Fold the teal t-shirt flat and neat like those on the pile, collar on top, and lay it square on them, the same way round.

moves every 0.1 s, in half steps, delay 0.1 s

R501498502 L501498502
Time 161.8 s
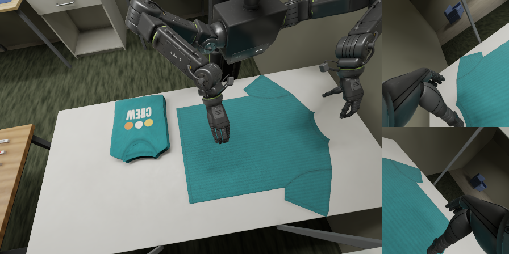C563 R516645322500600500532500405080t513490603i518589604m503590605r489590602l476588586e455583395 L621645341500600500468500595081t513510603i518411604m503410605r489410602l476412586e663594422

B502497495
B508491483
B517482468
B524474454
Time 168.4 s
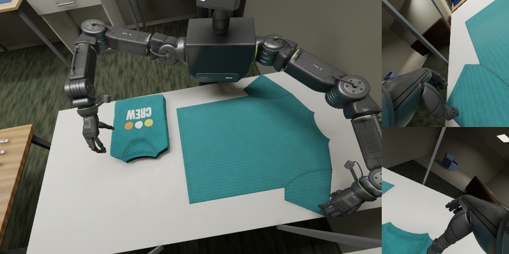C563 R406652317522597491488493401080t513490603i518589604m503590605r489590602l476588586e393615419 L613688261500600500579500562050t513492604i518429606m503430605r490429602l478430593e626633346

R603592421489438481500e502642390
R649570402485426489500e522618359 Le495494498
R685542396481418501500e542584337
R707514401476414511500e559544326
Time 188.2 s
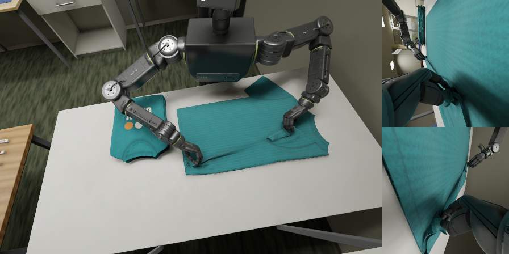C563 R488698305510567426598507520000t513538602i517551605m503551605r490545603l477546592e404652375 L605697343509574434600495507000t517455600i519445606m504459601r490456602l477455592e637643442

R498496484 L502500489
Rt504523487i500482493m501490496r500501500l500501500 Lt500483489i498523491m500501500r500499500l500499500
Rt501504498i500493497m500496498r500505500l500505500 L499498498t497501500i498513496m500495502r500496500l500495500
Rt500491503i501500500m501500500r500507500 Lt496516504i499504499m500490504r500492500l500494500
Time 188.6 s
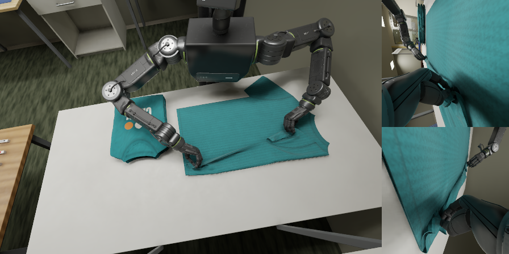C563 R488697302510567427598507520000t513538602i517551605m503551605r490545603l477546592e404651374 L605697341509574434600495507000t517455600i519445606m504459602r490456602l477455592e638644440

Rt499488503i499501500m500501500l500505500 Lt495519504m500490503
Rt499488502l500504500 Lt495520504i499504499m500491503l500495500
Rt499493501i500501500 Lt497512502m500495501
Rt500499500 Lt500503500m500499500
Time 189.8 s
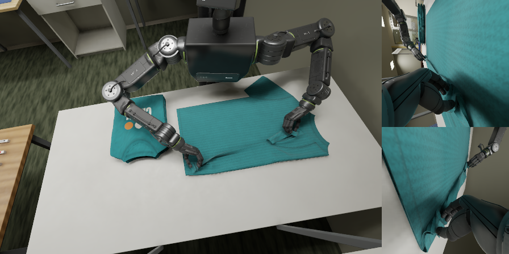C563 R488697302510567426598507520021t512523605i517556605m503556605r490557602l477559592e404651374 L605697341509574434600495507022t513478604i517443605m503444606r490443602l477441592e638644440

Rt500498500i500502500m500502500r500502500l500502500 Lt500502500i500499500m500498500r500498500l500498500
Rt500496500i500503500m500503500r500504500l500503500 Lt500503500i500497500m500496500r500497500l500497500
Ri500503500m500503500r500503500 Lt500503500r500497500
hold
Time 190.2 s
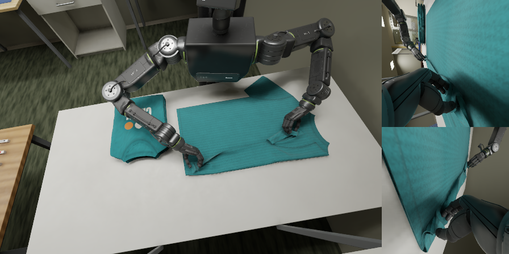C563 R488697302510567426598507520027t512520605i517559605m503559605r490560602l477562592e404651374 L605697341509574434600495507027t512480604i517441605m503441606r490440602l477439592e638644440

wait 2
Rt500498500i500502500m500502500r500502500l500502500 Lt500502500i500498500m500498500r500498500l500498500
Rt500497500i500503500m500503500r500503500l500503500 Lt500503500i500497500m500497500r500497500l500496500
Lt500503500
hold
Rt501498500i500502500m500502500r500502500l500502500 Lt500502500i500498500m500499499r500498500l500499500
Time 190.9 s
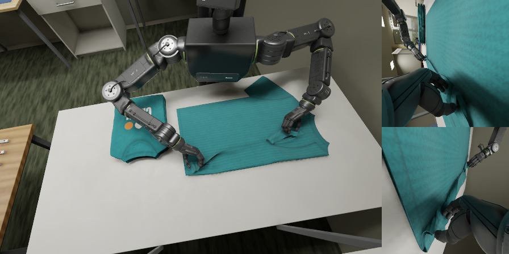C563 R488697302510567426598507520035t512515605i518563605m503563605r489563602l477565592e404651374 L605697341509574434600495507035t512484604i517437605m503436606r490436602l477434592e638644440

Rt501497500i500503500m500503500r500503500l500503500 Lt500504500i500497500m500497499r500497500l500497500
Ri500503500m500503500r500503500 Lr500497500
Rt500498500 Lm500498500
R501498502
R500490504504500500500 L498490505502500499500
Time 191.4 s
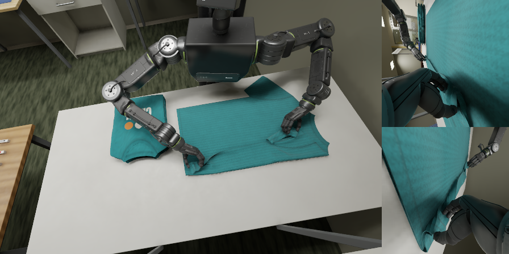C563 R488697302510567426598507520041t513513605i518566605m503566605r489567602l476568592e404651374 L605697341509574434600495507042t512488604i517434605m503434605r490433602l476431592e638644440

R498480507509500501500 L497480510506500500500
R498470511513500501500 L497470514511500500500
R497462516516500503500e495470493 L496464518513500501500
R498456518518500502500e498466490 L497458520516500503500
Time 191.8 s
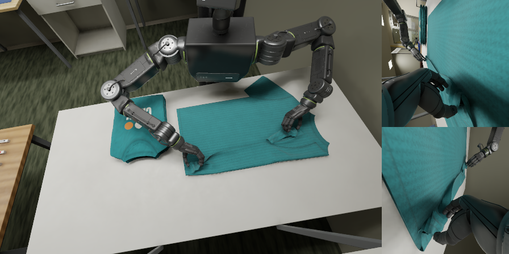C563 R488694304510571430598506520041t513512605i518566605m503567605r489567602l476568592e404649373 L605694343509577437600494507042t512488604i517434605m503433605r490433602l476431592e638642440

R497454516520500503500 L497456520516500503500
R497454516520500503500 L496456518516500503500
R497458516520500503500 L496458518516500503500
R497462514518500502500 L497462516513500501500
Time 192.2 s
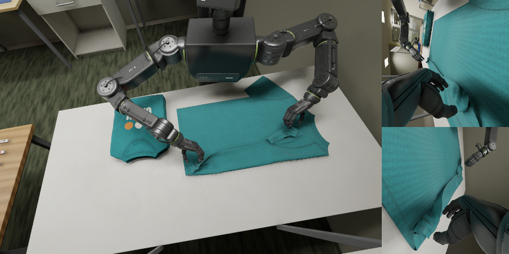C563 R487686306508579439598505521041t513512605i518566605m503567605r489567602l476568592e404644372 L604687346508583445600495507042t512488604i517434605m503433605r490433602l476431592e638639441

R498470511513500501500 L497470514511500502500
R499480509509498501500 L499482509
hold
hold
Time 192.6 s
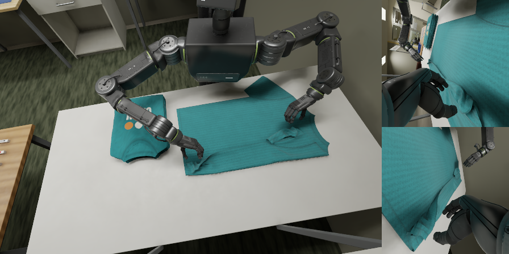C563 R487682308508584446597505522041t513512605i518566605m503567605r489567602l476568592e404641371 L604682348507587451600496507042t512488604i517434605m503433605r490433602l476431592e639637441

L499498503
hold
R501500497502502499500 L497498497t500502500i500498500m500498500r500498500l500498500
R505500474511504500500 L493500469511498502500
R512500451522506502500 L485502437523498504500i500498500m500498500r500498500
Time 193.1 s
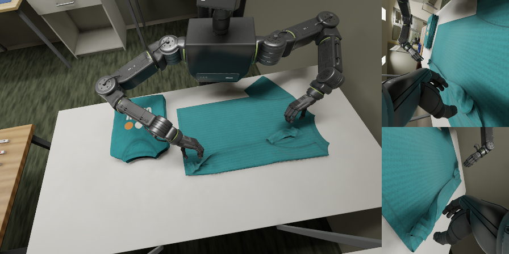C563 R487682308508584447598504522041t513512605i518566605m503567605r489567602l476568592e404641370 L604682348507587451600496507043t512489604i517433605m503433605r490432602l476430592e639637441

R517500436531506503500 L479504416530496506500t501502500i500498500m500498500r500498500l501498500e556484358
R520502433536506504500 L478506412532496505500t501502500i500497500m500498500r500497500e543492354
R518502440535508502500 L479508420532496505500t500503500i500497500m500497500r500497500l500497500e530490363
R515504448535508502500 L481510432532496505500
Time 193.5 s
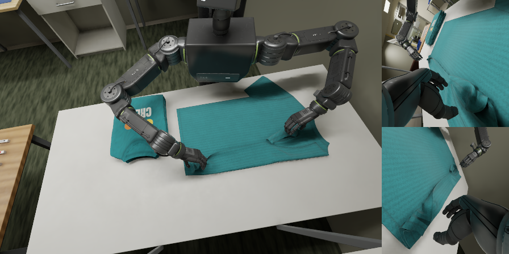C563 R490683297505593464598502519041t513512605i518566605m503567605r489567602l476568592e412641360 L601683334505595468600498508048t513491604i517430605m503430605r490430602l477428592e647635419

R511504455533508503500 L485512442530494506500t500503500i500497500m500497500r500497500l500499500
R511508460531506503500 L488514451530494506500r500498500l500499500
R511516466527506503500 L492520460524496506500
R511526472520506501500 L493528469518496504500
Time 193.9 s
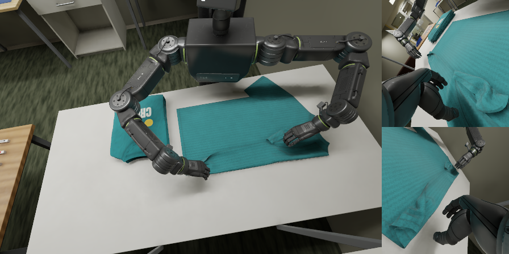C563 R492684289502599484599500515041t513512605i518566605m503567605r489567602l476568592e423641350 L598686324502599487599500511054t513494604i517427605m503427605r489427602l477425592e649633399

R509540478516506503500 L495538474511496502500
R506546481513504501500 L496542478511496500500
R503546484514504503500 L496540482509496501500
R502540489511504502500 L496534489509496501500
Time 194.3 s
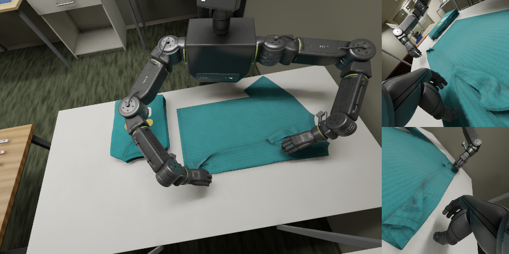C563 R494691285501600495599500512041t513512605i518566605m503567605r489567602l476568592e432644346 L597693319500600496599500513054t513494604i517427605m503427605r489427602l477425592e648633389

R501528502509502501500e519506493 L496524500507498502500
R499516513 L494514513506498500500
R496508523 L495506526506500500500
R494504530 L493504533504500500500
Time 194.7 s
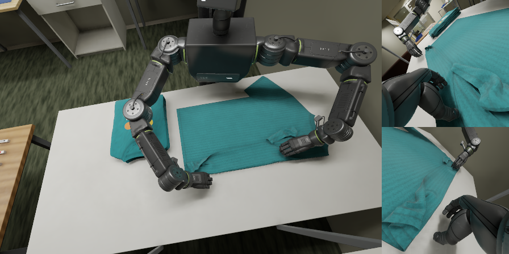C563 R494696285500600500599500511041t513512605i518566605m503567605r489567602l476568592e435645344 L597697319500600501599500514054t513494604i517427605m503427605r489427602l477425592e648633385

R493504533 L492502535504500500500
R493502533 L491500538506500500500
R492502535 L488498541507500502500
R492502535500500500500 L487498545507500502500
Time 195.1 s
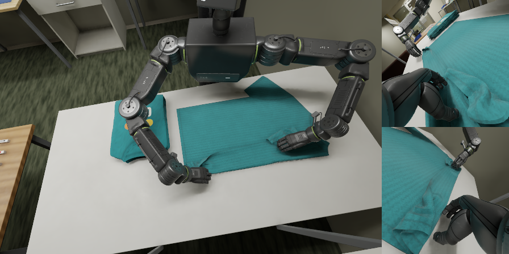C563 R493697291500600500599500511041t513512605i518566605m503567605r489567602l476568592e431646347 L596698326500600504599500514054t513494604i517427605m503427605r489427602l477425592e648633388

R491502538 L488498547507500502500
R491500538 L487498550
R489500540 L485498551506500500500
R488500541 L484498553507500502500
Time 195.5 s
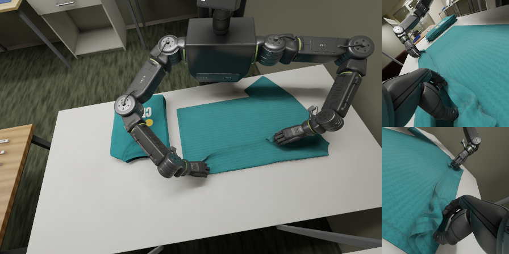C563 R492697297500600500599500510041t513512605i518566605m503567605r489567602l476568592e425646350 L593698334499600508599500514054t513494604i517427605m503427605r489427602l477425592e649633393

R488502541 L482500554507500502500
R488502541e472494521 L484500555507500502500e502504533
R488500541 L484500555506500500500
R488500541 L484498553507500502500
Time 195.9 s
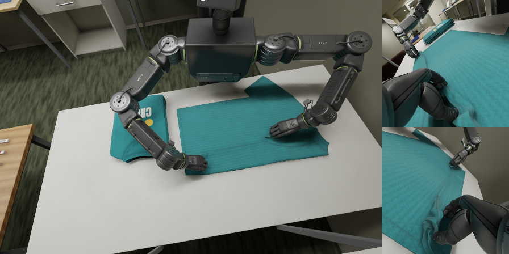C563 R490698304500600500599500510041t513512605i518566605m503567605r489567602l476568592e420646354 L591698343498599512599500514055t513494604i517427605m503427605r489427602l477425592e649633399

R488500541 L483498551507500502500
R487500539 L485498551507500502500
R489500538 L486500548507500502500
R490500536 L487500545507500502500
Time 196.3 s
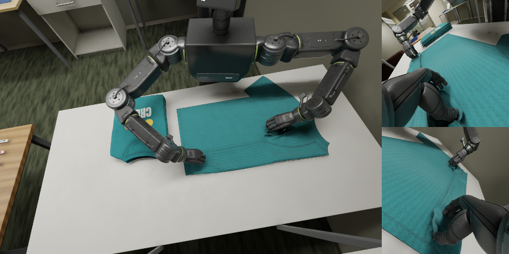C563 R488698311500600500599500510041t513512605i518566605m503567605r489567602l476568592e415645358 L588698352498599516599500514055t513494604i517427605m503427605r489427602l477425592e649633405

R490500536 L489500540506500500500
R491500533 L490500536506500500500
R492500531 L492498531506500500500
R493498526 L493498526507500502500
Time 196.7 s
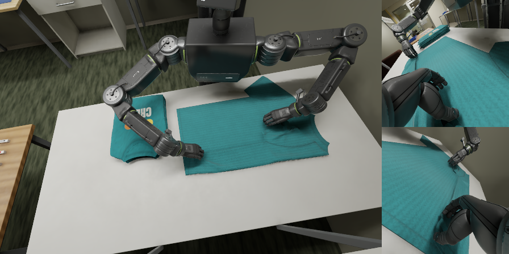C563 R487698317500600500599500510041t513512605i518566605m503567605r489567602l476568592e411645362 L586698359497598519599500515055t513494604i517427605m503427605r489427602l477425592e649632410

R492494524 L495494521510500503500
R494488524 L497488516511500502500
R493478522 L499478513514500503500
R495468521 L499470513516500503500
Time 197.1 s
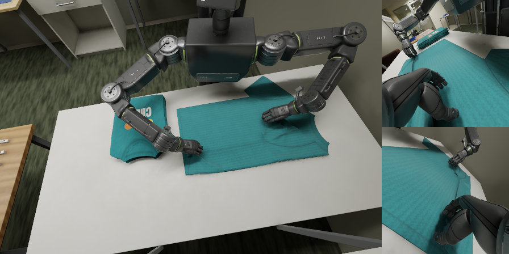C563 R485697321500600500599500510041t513512605i518566605m503567605r489567602l476568592e409645365 L586697363496597525599500515055t513494604i517427605m503427605r489427602l477425592e649631411

R494460519 L498460511516502503500
R496454518e488474509 L500454511516502503500
R496448517 L501450508516500503500
R497448516 L502452506515500501500
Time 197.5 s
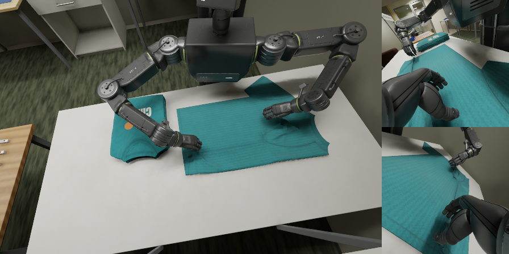C563 R485690324500600500599500510041t513512605i518566605m503567605r489567602l476568592e406642367 L585689365495594534599500514055t513494604i517427605m503427605r489427602l477425592e649631411

R498464511 L500466504511500500500
hold
hold
hold
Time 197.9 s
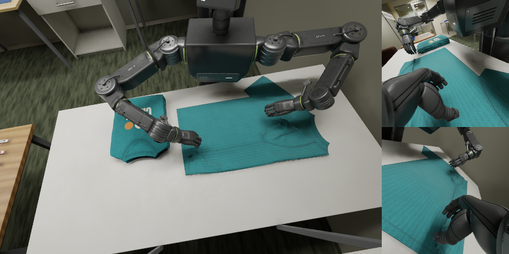C563 R484684326500600500599500510041t513512605i518566605m503567605r489567602l476568592e405639368 L586684366495592540599500514055t513494604i517427605m503427605r489427602l477425592e649631411

hold
B495499502
B485498506
B474497510
B465496514
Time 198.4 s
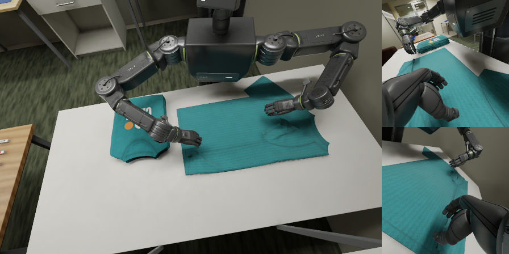C563 R485685327500600501599500511041t513512605i518566605m503567605r489567602l476568592e405639370 L586684368494591540599500515055t513494604i517427605m503427605r489427602l477425592e649631415

B456494517
B448493520
B442492523
L499498503 B438491525
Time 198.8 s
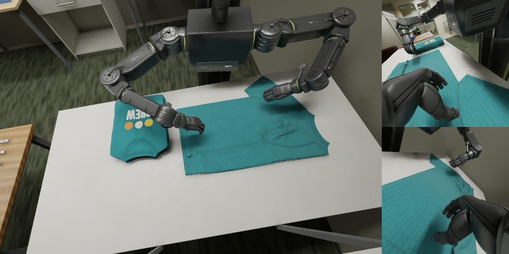C563 R489684345500600500599500516041t513512605i518566605m503567605r489567602l476568592e407639383 L588684391492591540598500520055t513494604i517427605m503427605r489427602l477425592e648631440

B435491525
B434491526
B434491526
B436491525
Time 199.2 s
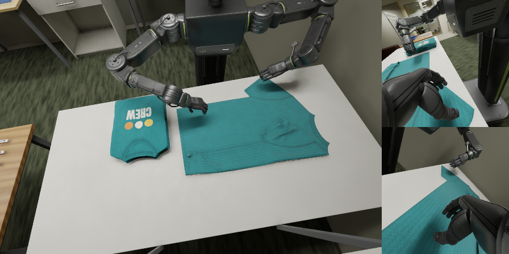C563 R494684371500600500597500524041t513512605i518566605m503567605r489567602l476568592e410639403 L589684424489592539596500527055t513494604i517427605m503427605r489427602l477425592e645631478

B440491524
B445492522
B452494519
B460495515
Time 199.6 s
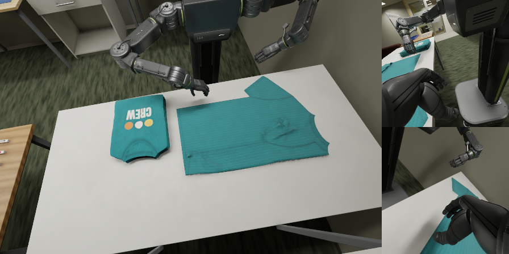C563 R496684396500600500595500531041t513512605i518566605m503567605r489567602l476568592e410639421 L587684456486592538594500534055t513494604i517427605m503427605r489427602l477425592e640631513

B470496512
B480497508
B490499504
hold
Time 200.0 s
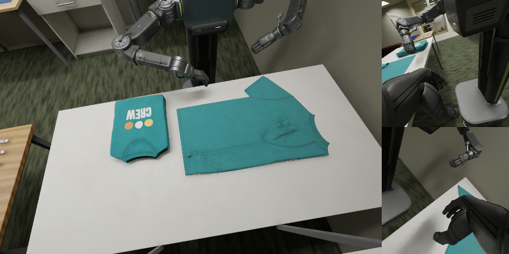C563 R497684409500600500594500534041t513512605i518566605m503567605r489567602l476568592e410639431 L585684473485592537593500538055t513494604i517427605m503427605r489427602l477425592e636631531

hold
hold
hold
hold
